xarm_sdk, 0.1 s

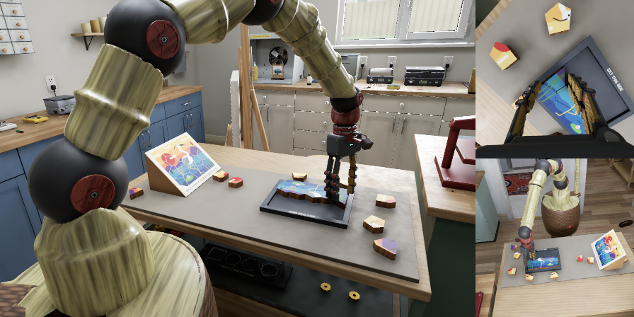R 509 -488 913, -6 -4 -100, -57 82 0, 63. Base. Camera -326 -277 1359, 92 11 -38, 11 -99 -3
arm.set_servo_cartesian([509.4, -487.7, 913.3, 179.9, -4.3, -145.5])
arm.set_gripper_position(405)
base.move(0.0, 0.0, 0.0)

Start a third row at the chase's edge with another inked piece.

arm.set_servo_cartesian([507.8, -488.3, 916.2, 179.8, -3.8, -145.5])
arm.set_gripper_position(373)
base.move(0.0, -0.2, 0.0)
